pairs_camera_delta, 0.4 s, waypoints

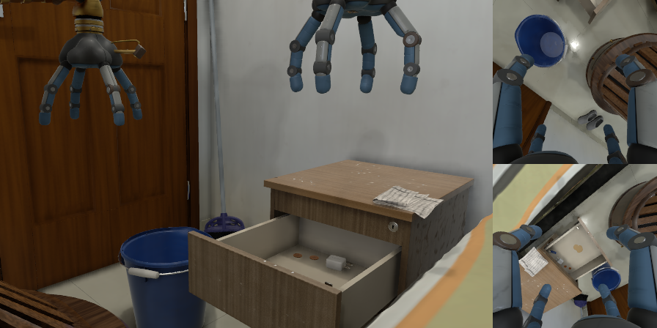R 165 -133 644, -2 98 19, -81 -12 57, 165, tips 0 -94 179, 91 0 179, 0 91 179, -91 0 179. L -350 -113 914, -1 98 19, 72 14 -68, 195, tips 0 110 179, 110 0 179, 0 -110 179, -110 0 179. Camera 734, 1 -98 -20

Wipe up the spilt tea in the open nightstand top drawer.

R: position x=+52 y=-15 z=+54 rotation rx=+0.6 ry=-9.6 rz=-2.2 grip=-27 thumb thumb_x=+0 thumb_y=+11 thumb_z=+0 index index_x=-18 index_y=+0 index_z=+0 middle middle_x=+0 middle_y=-18 middle_z=+0 ring ring_x=+18 ring_y=+0 ring_z=+0 | L: position x=-83 y=-11 z=+50 rotation rx=+0.2 ry=-0.1 rz=+0.2
